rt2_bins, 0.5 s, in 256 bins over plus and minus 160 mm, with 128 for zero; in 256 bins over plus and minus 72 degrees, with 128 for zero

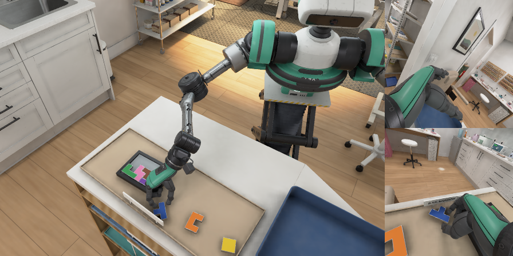R 645 -468 21, 32 13 -94, 39 -92 1, 17, tips 15 25 124, 15 69 125, 6 43 74, -10 40 66, -21 39 60. L 517 129 429, 69 -67 -27, -72 -68 -14, 96, tips 15 12 123, 21 -106 124, 4 -106 125, -13 -107 122, -28 -104 102. Base. Camera 1082 -292 836, -69 -12 -71, -17 99 0

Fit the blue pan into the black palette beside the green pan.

0 128 128 127 128 128 128 210 128 128 128 128 128 128 128 128 128 128 128 128 128 128 128 128 128 128 128 128 128 0 128 128 128 128 128 128 128 128 128 128 128 128 128 128 128 128 128 128
